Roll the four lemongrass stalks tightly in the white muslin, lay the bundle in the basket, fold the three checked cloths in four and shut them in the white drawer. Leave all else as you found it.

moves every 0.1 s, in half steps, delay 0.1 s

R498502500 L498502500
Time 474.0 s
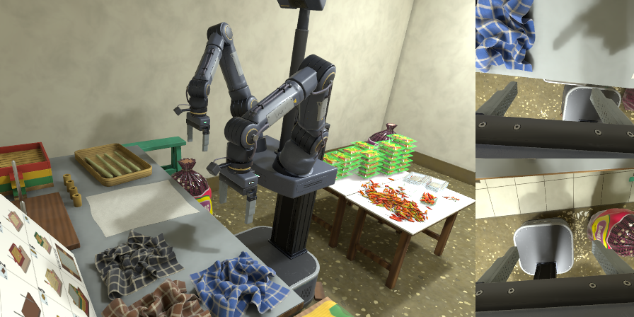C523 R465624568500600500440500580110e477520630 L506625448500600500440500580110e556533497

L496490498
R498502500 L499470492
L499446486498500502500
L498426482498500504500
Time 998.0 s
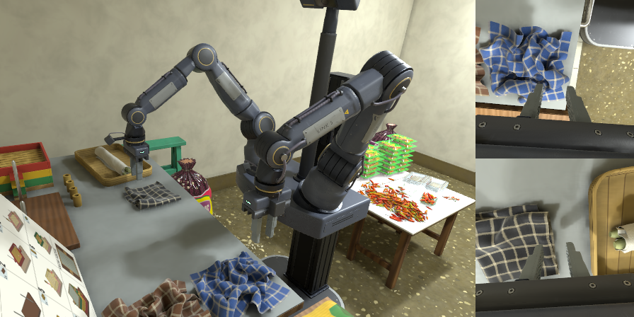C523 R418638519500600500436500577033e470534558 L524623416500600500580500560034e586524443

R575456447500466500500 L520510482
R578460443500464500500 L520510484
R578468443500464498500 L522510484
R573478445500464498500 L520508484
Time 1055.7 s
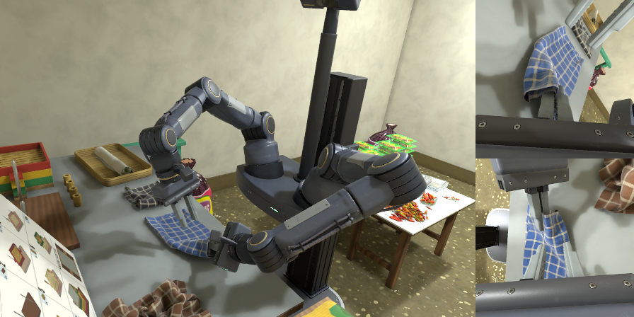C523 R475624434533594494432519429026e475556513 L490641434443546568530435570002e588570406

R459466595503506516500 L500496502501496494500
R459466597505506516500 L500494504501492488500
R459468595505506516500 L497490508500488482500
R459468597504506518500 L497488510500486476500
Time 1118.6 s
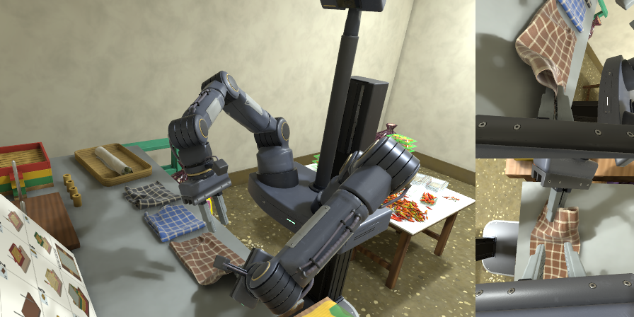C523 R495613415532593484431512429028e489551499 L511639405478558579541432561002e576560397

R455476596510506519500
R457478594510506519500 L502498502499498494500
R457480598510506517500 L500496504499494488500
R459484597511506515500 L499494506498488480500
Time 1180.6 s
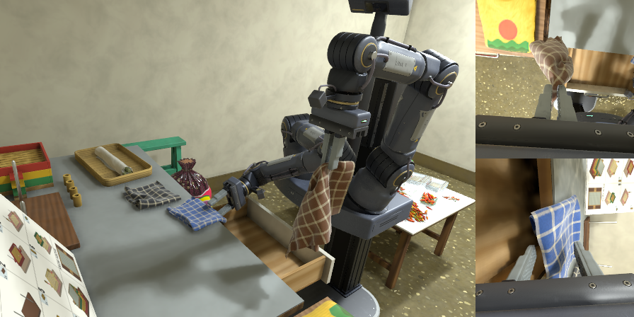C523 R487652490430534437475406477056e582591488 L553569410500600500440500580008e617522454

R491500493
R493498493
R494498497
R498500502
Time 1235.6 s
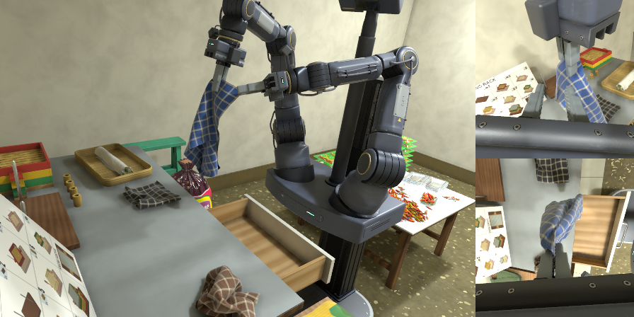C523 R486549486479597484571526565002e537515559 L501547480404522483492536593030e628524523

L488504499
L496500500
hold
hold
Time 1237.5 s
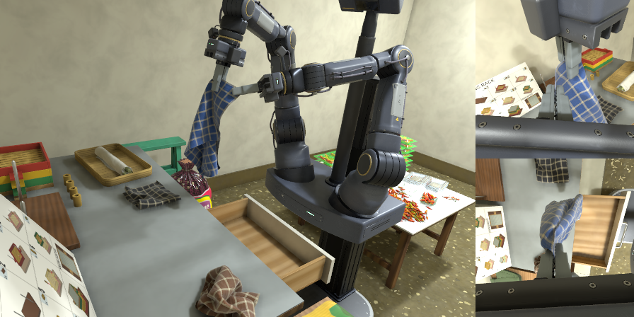C523 R486549486480597484571526565002e537515558 L498548480404522483492536593002e624524523

hold
hold
hold
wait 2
L502500498502506500500
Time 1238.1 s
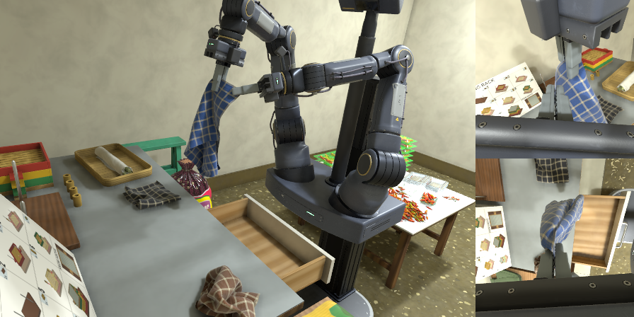C523 R486549486480597484571526565002e537515558 L498548480404522483492536593002e624524523

L500500498502512498500
L500500496504520498500
L500498496504526498500
L503498494504526496500
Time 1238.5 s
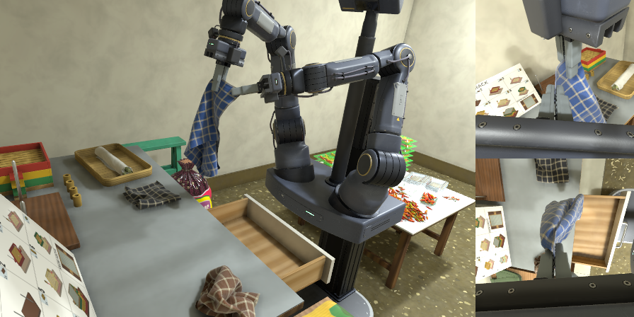C523 R486549486480597484571526565002e537515558 L498548479403523491499534594002e624521519

L502498496504528496500
L502500498506528497500
R502500502500500500509 L500500498506528497500
L502500496504528496500
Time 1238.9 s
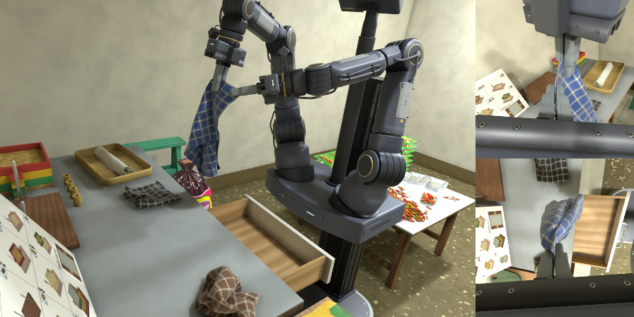C523 R486549485480597484571526565002e537515558 L497548478404525511519531593002e623517506

L502500496504528496500
L503498494504528496500
L505498494502526496500
L505498492500528496500
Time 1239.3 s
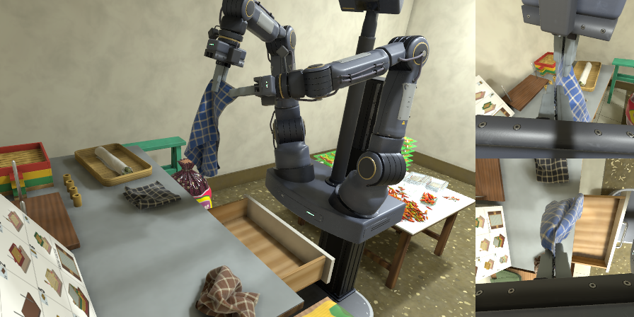C523 R486549486480597484571526565002e537515559 L497548477409526531538527589002e619514494

L505500492498528496500
L503500490496528498500
L503500490496528498500
L503500490498528496500
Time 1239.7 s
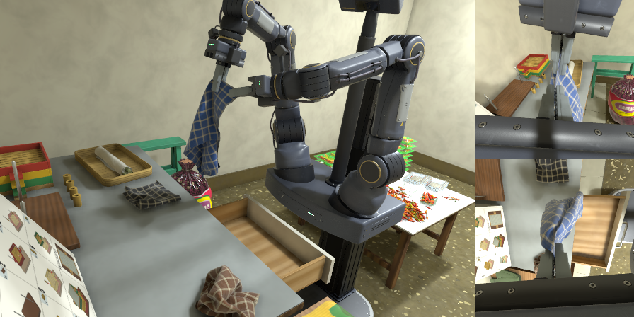C523 R486549485480597484571526565002e537515559 L497548476417529548555526579002e611513487

L505502490498526496500
L505502488496526498500
R500496504 L505502488496524498500
L505502490498518496500
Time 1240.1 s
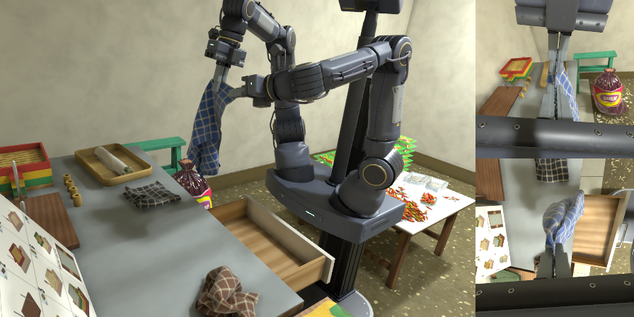C523 R487549485480597484571526565002e537515559 L498548475427531561569526568002e601515483

L505502492498512498500
hold
L502500498
L502500500500500498500
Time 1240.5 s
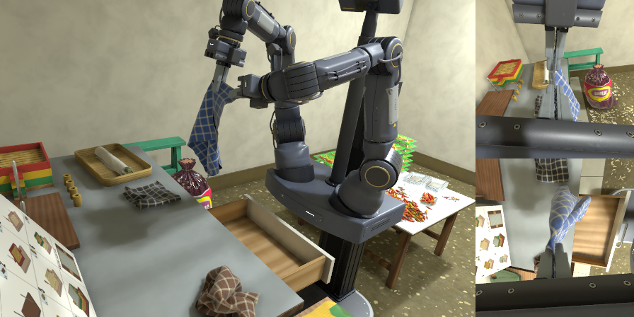C523 R487549485480597484571525565002e537515559 L498548473436533570577526558002e596516481

hold
hold
hold
hold
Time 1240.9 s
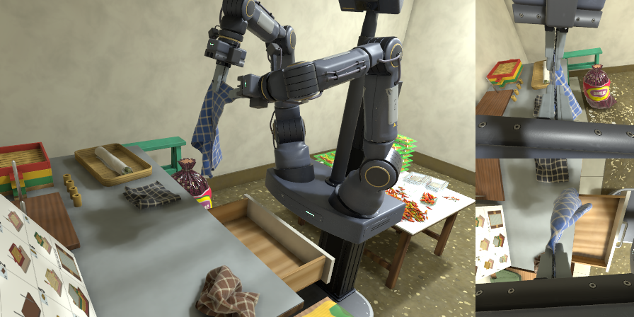C523 R487549485480597484571525565002e537515559 L498548473437533570577526558002e595516481

hold
hold
hold
hold
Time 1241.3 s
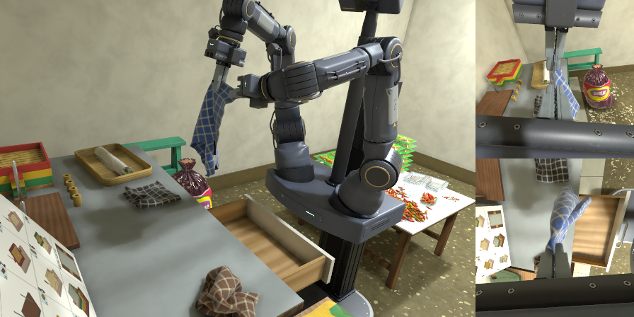C523 R487549485480597484571525565002e537515559 L498548473437533570577526558002e595516481

hold
hold
hold
hold
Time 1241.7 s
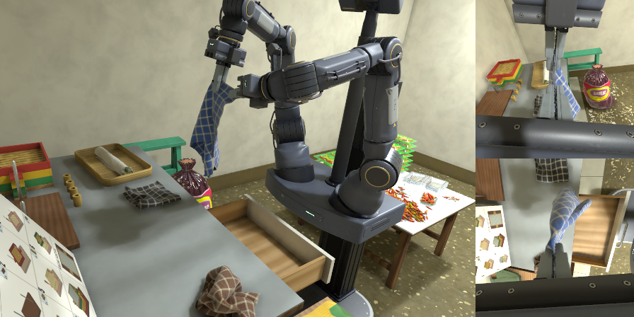C523 R487549485480597484571525565002e537515559 L498548473437533570577526558002e595516481

hold
hold
hold
hold
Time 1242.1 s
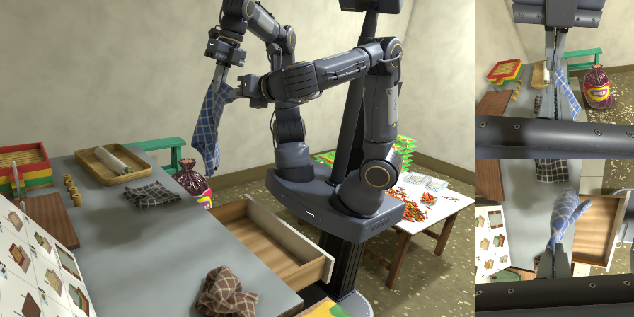C523 R487549485480597484571525565002e537515559 L498548473437533570577526558002e595516481

hold
hold
hold
hold
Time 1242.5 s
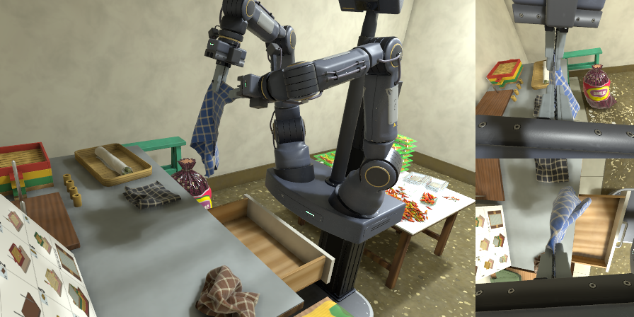C523 R487549485480597484571525565002e537515559 L498548473437533570577526558002e595516481

hold
hold
hold
hold
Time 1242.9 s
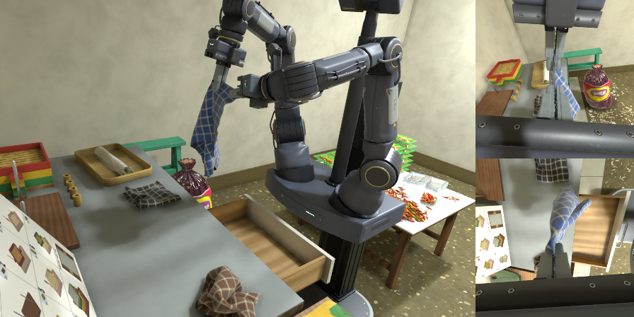C523 R487549485480597484571525565002e537515559 L498548473437533570577526558002e595516481

hold
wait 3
R500500504 L503502494498498500500
R497502506500502500500 L505504490496498498500
R493504507 L507506487494498495500
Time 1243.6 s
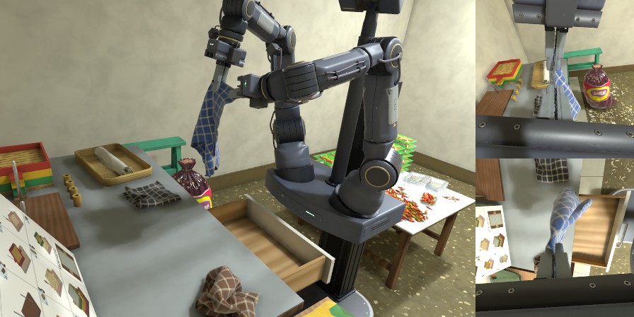C523 R487549485480597484571525565002e537515559 L498548473436533570577526558002e595516481

R491504509500504500500 L508506483494498495500
R489506509 L510508479492496495500
R491506509 L510508479493496493500
R491506509500502502509 L510508481493496493500
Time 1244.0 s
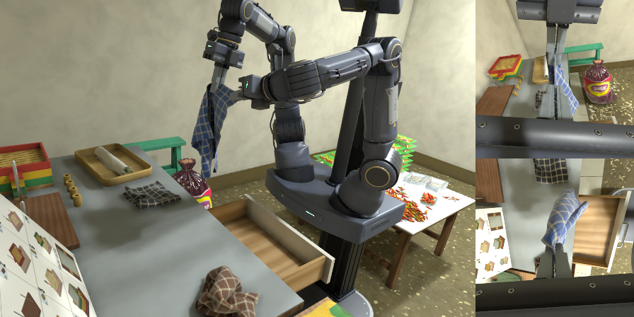C523 R485551486480597485572525564003e537515559 L499549470437537568577526558002e595516481

R491506511500504502500 L510508479492496495500
R491506509 L510506479492496495500
R491506507498502500500 L510506481492498495500
R491506507498502500500 L510508481492498495500
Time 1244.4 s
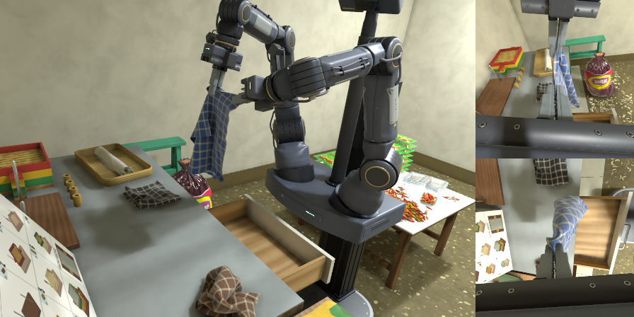C523 R484552487479597485573526563003e537515560 L501551466437543565577526558002e595516481

R493506507500504500500 L508508481493496493500
R491506509 L508508481493496493500
R491506509500502500500 L510506481492496495500
R491506509500502500500 L510506481492498495500
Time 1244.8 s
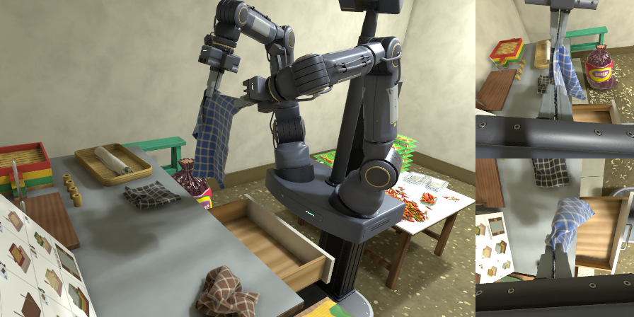C523 R482554488479597484574526562002e536516560 L502552463438548562577526558002e595516481

R493506509 L510506481492498495500
R491506507500504500500 L508508483492496495500
R491506509 L508506481494496495500
R493504507 L507504485494498495500
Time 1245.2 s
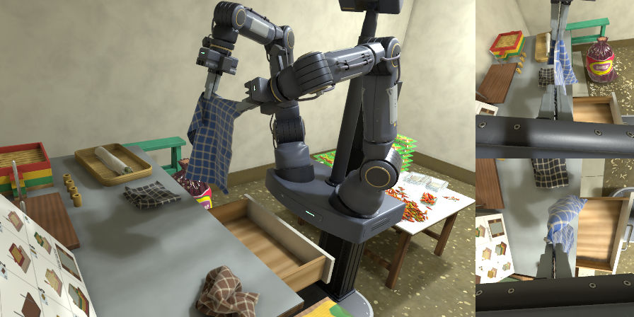C523 R480556489480597484575526561003e536516561 L504554459438553558577526558002e595516481

R495502506
R497500506 L505500494
hold
hold
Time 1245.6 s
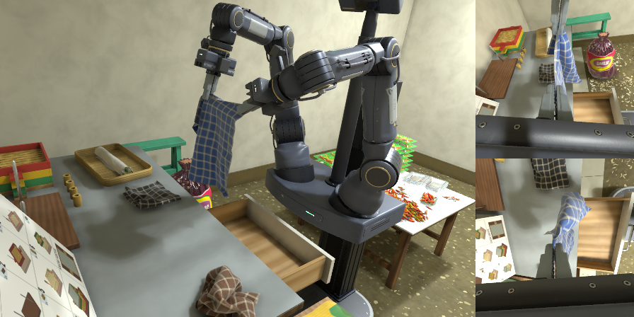C523 R480557489480597484576526560003e536516561 L504555457439555557578526558002e594516481

L502500496
hold
hold
hold
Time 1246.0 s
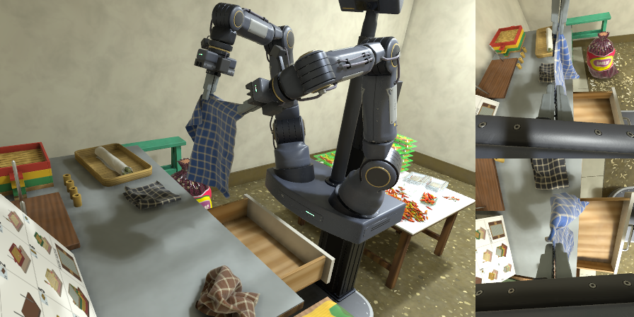C523 R479557489480597484576526560003e536516561 L504555457439555557577526558002e594516481

hold
hold
hold
hold
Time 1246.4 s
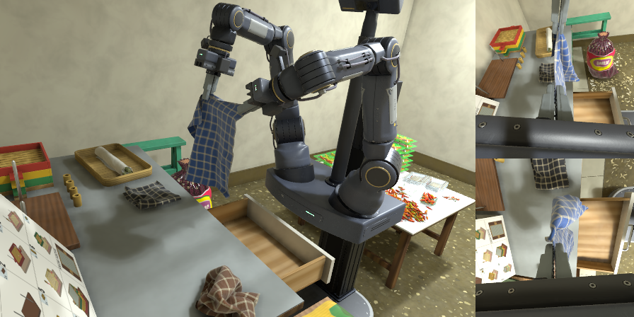C523 R479556489480597484576526560003e536516561 L504555457439555557577526558002e594516481

hold
hold
hold
hold
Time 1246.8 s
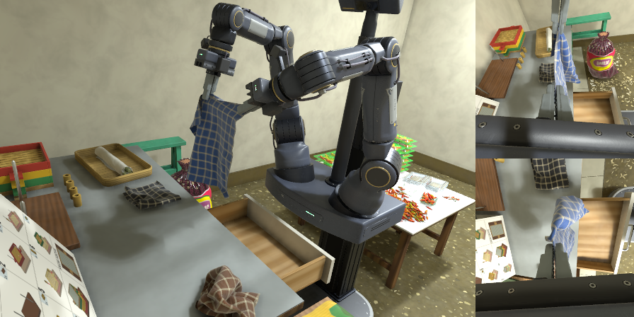C523 R479556489480597484576526560003e536516561 L504555457439555557577526558002e594516481

hold
hold
hold
hold
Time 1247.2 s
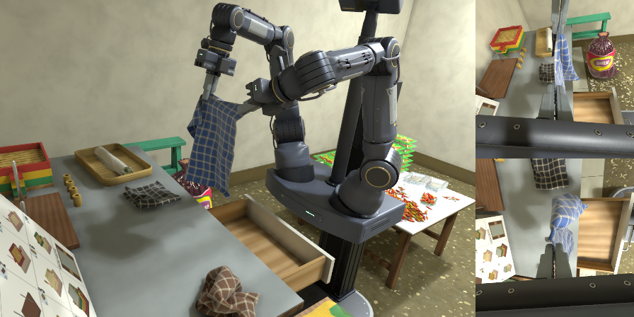C523 R479556489480597484576526560003e536516561 L504555457439555557577526558002e594516481

hold
hold
hold
hold
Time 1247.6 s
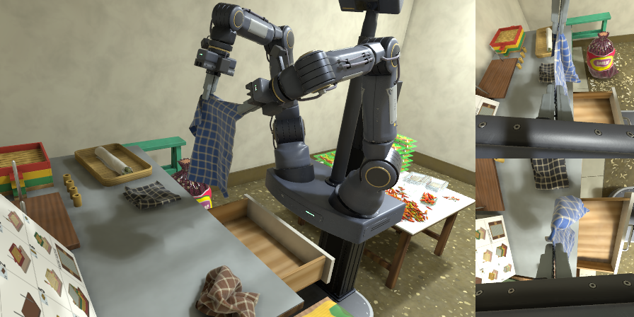C523 R479556489480597484576526560003e536516561 L504555457439555557577526558002e594516481

hold
hold
hold
hold
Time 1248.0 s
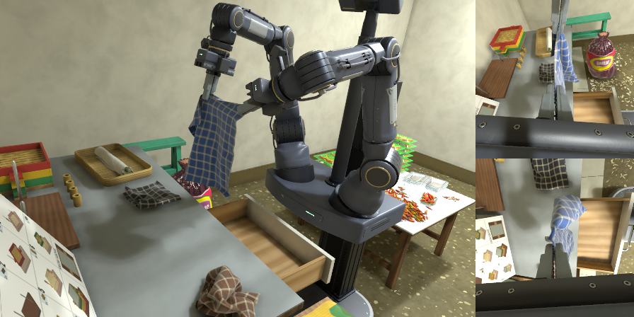C523 R479556489480597484576526560003e536516561 L504555457439555557577526558002e594516481

hold
hold
hold
hold
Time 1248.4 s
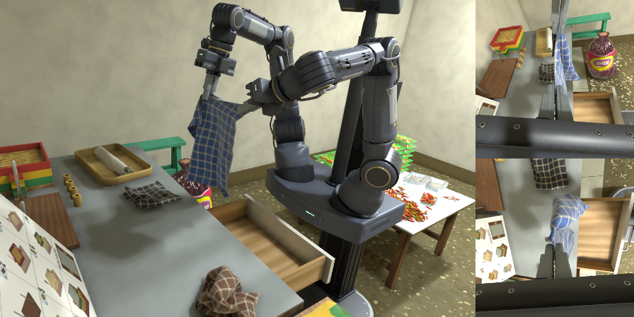C523 R479556489480597484576526560003e536516561 L504555457439555557577526558002e594516481

hold
hold
hold
hold
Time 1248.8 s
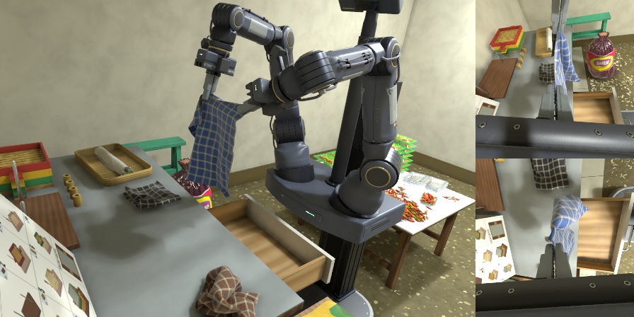C523 R479556489480597484576526560003e536516561 L504555457439555557577526558002e594516481

hold
hold
hold
hold
hold
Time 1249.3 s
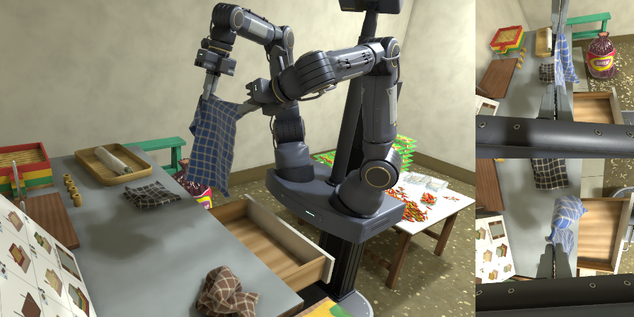C523 R479556489480597484576526560003e536516561 L504555457439555557577526558002e594516481

hold
hold
hold
hold
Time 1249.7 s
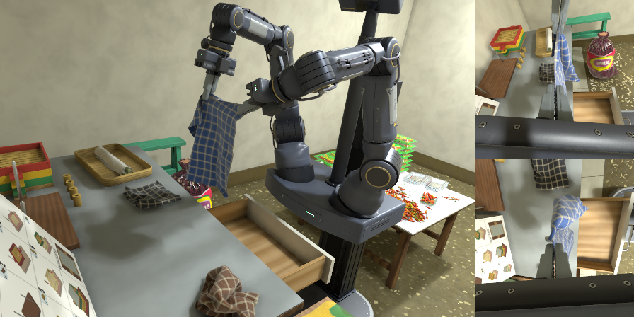C523 R479556489480597484576526560003e536516561 L504555457439555557577526558002e594516481

hold
hold
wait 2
R497500506 L505500494498498500500
R493502505 L505500490496498498500
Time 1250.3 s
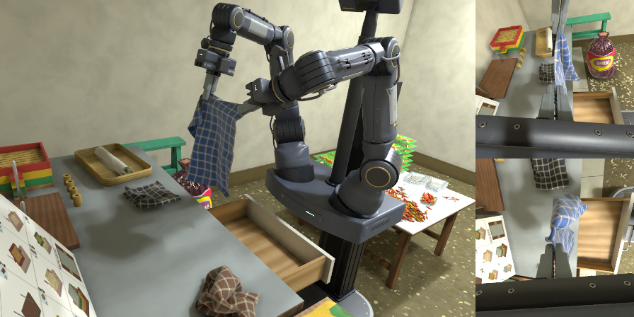C523 R479556489480597484576526560003e536516561 L504555457439555557577526558002e594516481

R489506507500502502500 L505500486496496498500
R487508507 L505502484494496497500
R487506509 L505502484
R489506509498500502500 L505502484494498499500
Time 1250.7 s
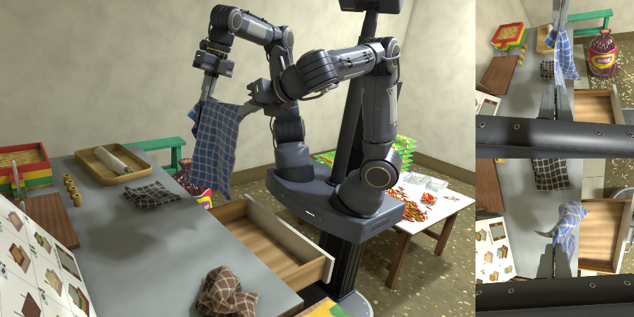C523 R478558490479597484576526560003e536516561 L505555455439557555577526558002e594516481

R487508509 L506502482494498497500
R487508509 L508502483494498497500
R487508507500500502500 L507502485494498497500
R487508509 L507502485494498499500
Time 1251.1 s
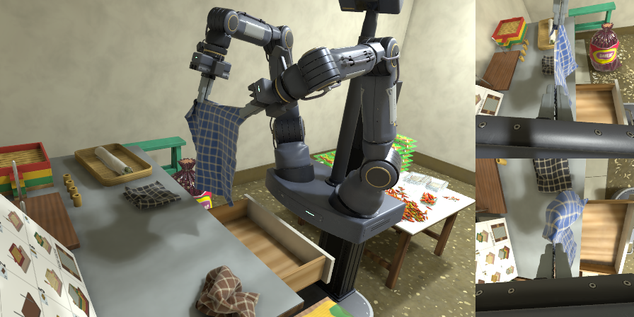C523 R475559491479596483576527560003e535516562 L506556452439560553577527558002e593517480

R487506509 L505502484494498499500
R487506507500500502500 L506502482494496497500
R487508507 L508500483494496497500
R489506507 L507500485
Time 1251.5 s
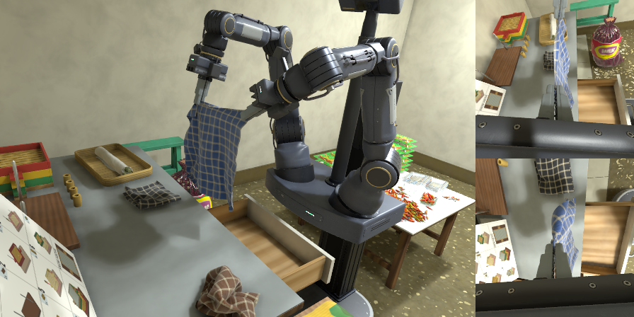C523 R473561491478596482575528560003e535516562 L507556449439562550577528558002e593517480

R491504507500502502500 L505500488496498500500
R493504505 L503500490
hold
L504500496498500500500
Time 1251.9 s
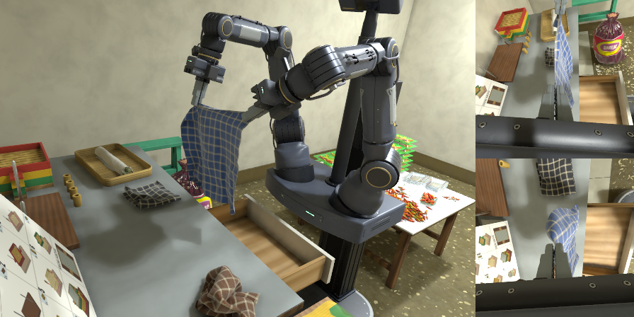C523 R471562492477596482575529559003e534516562 L507557447439563548576529558002e593517479

hold
hold
hold
hold
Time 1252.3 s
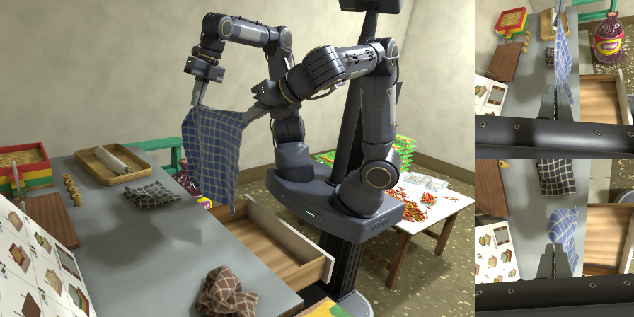C523 R471562492477596482575529559003e534516562 L508557446440564548576529557002e593517479

hold
hold
hold
hold
hold
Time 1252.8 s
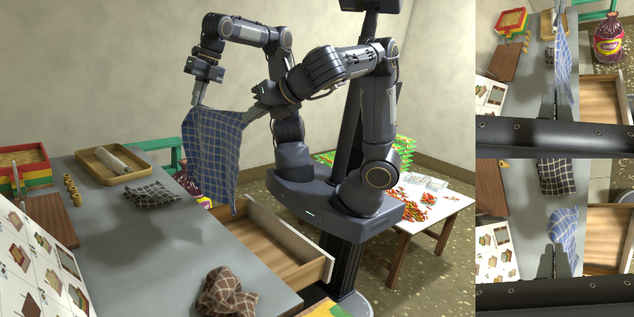C523 R471562492477596482575529559003e534516562 L508557446440564548576529557002e593517479

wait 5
R500498504502500502492
hold
hold
hold
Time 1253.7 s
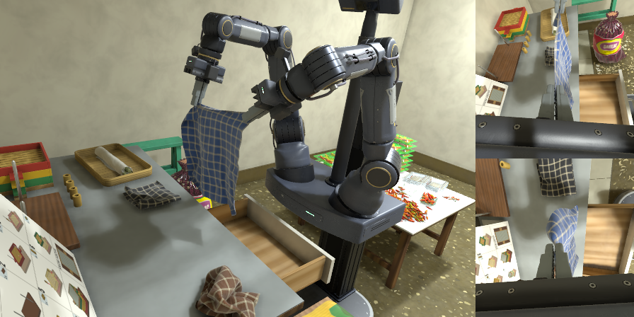C523 R471562492477596482575529559003e534516562 L508557446440564548576529557002e593517479

hold
hold
hold
hold
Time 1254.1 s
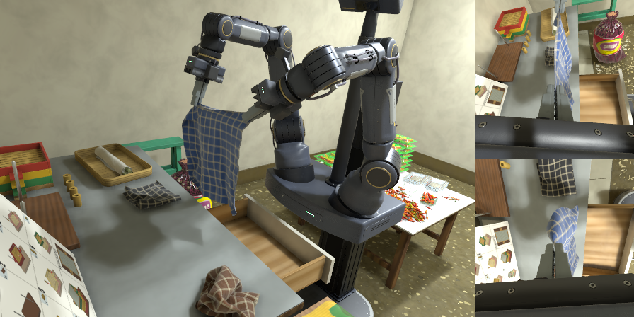C523 R471562492477596482575529559002e534516562 L508557446440564548576529557002e593517479

hold
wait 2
Le511498489
Le522496480
R502500504500500502500 L504498500498498502500e526494480
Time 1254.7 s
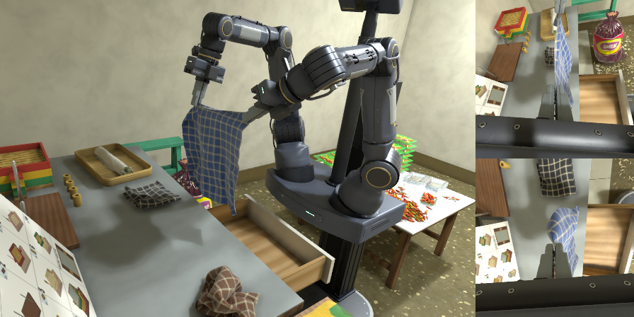C523 R471562492477596482575529559002e534516562 L508557447440564548577529557002e593517478

R509500507495502508500 L510500503493498505500e530492497
R519502510491502513500 L520504506487498511500e541490512
R529502513484500521500 L529508509482498518500
R537504513481500526500 L535510509478496524500
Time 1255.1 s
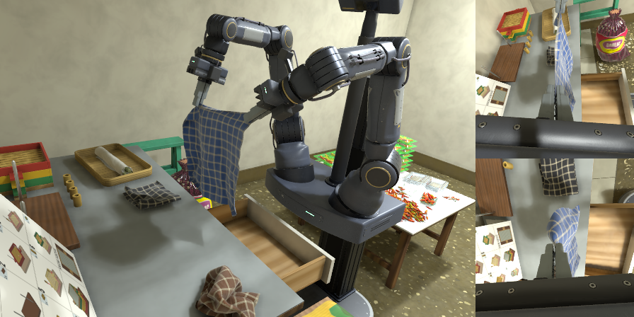C523 R473563493473594479574534558002e536516567 L509557447437563545575534556002e600515477

R539504512481500526500 L537510509478496524500
R537502511482500524500 L535510509478496524500e608502478
R529502509484500523500 L528510507480498520500e591508476
R527502509484500523500 L523512508482500518500e563506494
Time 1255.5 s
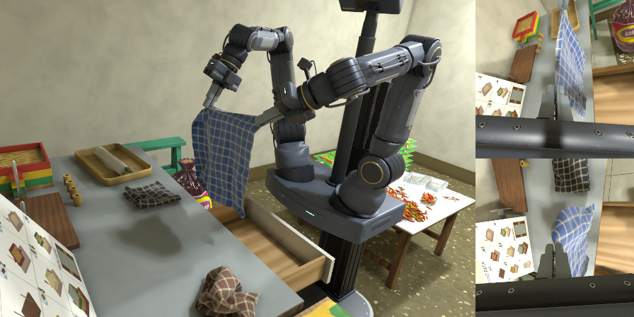C523 R480564495457584467566554552002e539518585 L516559449426557535566554551002e621514476

R526502506484500521500 L522510506482498516500e536502525
R514502499486500519500 L512506499484498517500e518500528
R501504490489500515500 L499506490487498515500e510502503
R482504478493500509500 L480510476e508506453
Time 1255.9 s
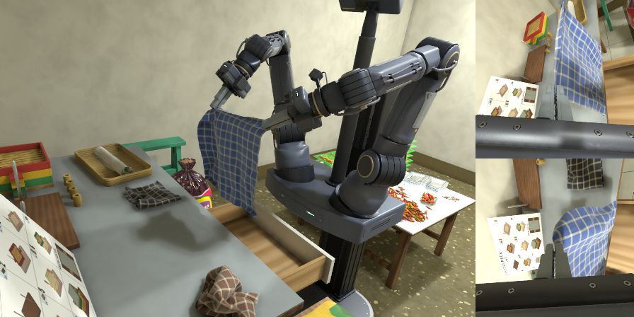C523 R484564496445573459557568545002e539521595 L520562450419551528558568544002e630514478

R467506471 L467510471e521522385
R459506466 L461504464498500502500e533546336
R461506466 L461500466
R459504470498500502500 L457500468
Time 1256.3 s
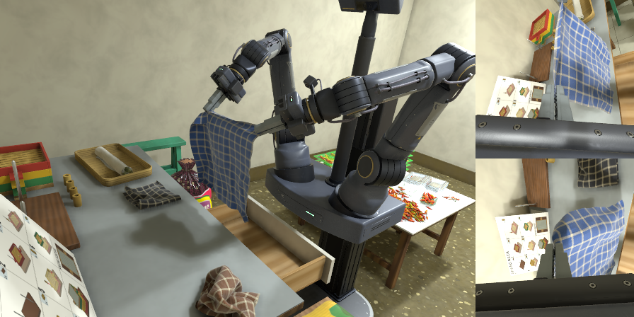C523 R478566490443570457554572543002e539519589 L514564445417550526556572542002e634519457

R453504470 L453504468
R449506465 L451506463
R449506461 L449508461500498502500
R447506461500500502500e494494429 L448508459
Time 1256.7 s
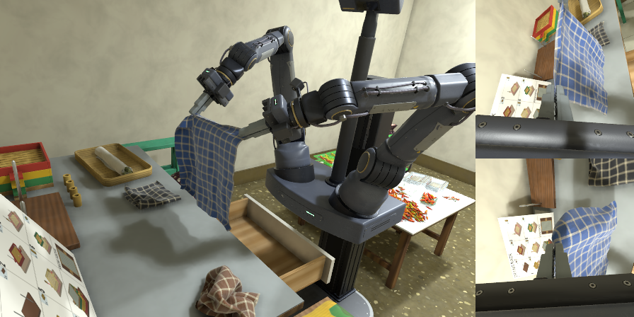C523 R469567483442569456554572543002e538516577 L504565437417549526555572541002e629528437

R447506461 L447506461498500502500
R448504459 L447506461
R447506463 L449506461
R447506463498500502500 L447504461
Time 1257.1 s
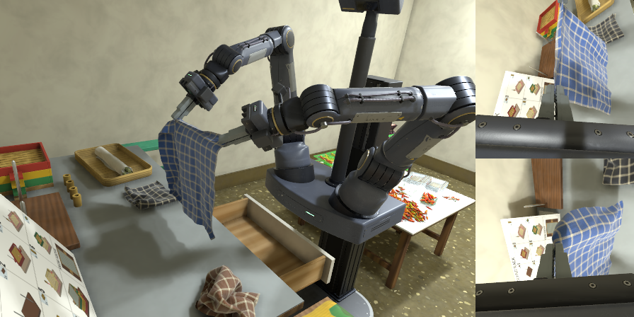C523 R457569474442569456554573543002e536516563 L493567428416549526555573541002e619534428

R447506461 L447506461
R447506461 L447506461
R449506461 L449506461498498502500
R447506463 L447504461
